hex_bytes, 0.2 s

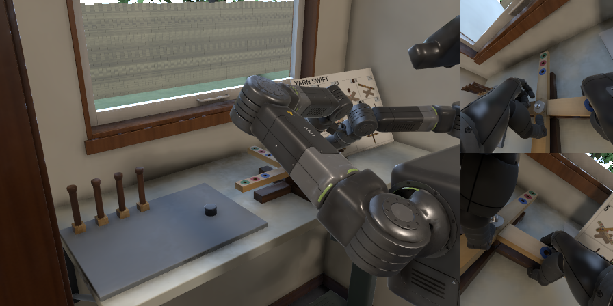R 263 507 1082, -14 98 -11, -61 0 79, 30, tips 15 23 124, 21 68 125, 5 68 125, -12 68 121, -27 65 109. L 178 445 1016, 0 100 0, 88 0 -47, 25, tips 17 -19 106, 16 -74 108, 6 -43 74, -10 -40 65, -22 -39 59. Base. Camera 1406, 0 37 93, 100 1 0

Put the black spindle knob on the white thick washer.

800800800800800800D778008008008008008008008008008008008008008008008068026CE800800800BC8800800800800800800800800800800800800800800800800800800
